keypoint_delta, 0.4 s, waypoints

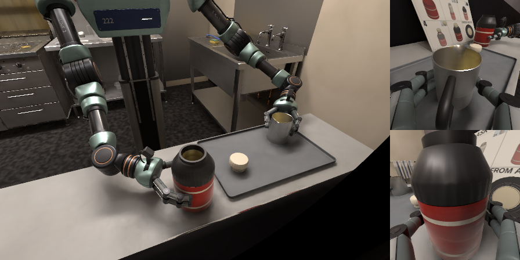R -16 402 336, 97 13 -21, -21 0 -98, 97, tips 0 -58 146, 12 55 147, -12 55 147. L 311 413 594, -42 34 -84, -90 0 44, 66, tips 0 43 146, 12 -40 147, -12 -42 147. Base. Camera 462, -1 58 82, 100 1 0

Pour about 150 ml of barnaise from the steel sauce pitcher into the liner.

R500500500497501485504501515t500535498i500472499m500471499 L500501500511500494489499505t500501500i500499500m500499500 B500500500
